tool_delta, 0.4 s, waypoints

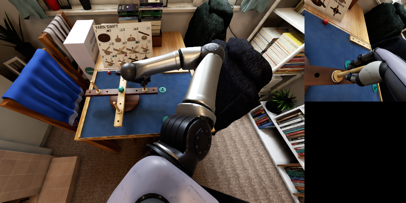R -47 493 410, 0 100 0, 56 0 83, 6, tips 13 29 105, 20 47 105, 5 49 106, -8 35 51. Base. Head -52 59. Camera 667, 0 86 51, 100 0 0

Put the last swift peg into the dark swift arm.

R500500461500500500516t500491500i500511500m500511499r500500502 B500500500 E500500
